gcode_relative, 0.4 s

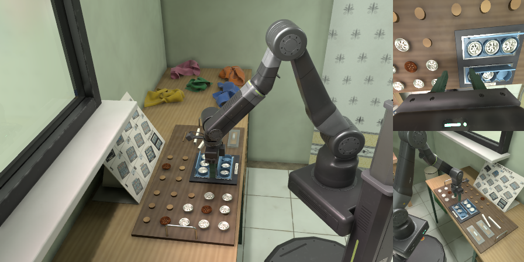R 285 396 84, 0 -1 -100, 82 -57 1, 52. Base. Camera -664 884 938, 77 -35 -53, -44 -90 -5

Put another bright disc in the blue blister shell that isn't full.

G91 G1 X-44.3 Y81.8 Z-5.5
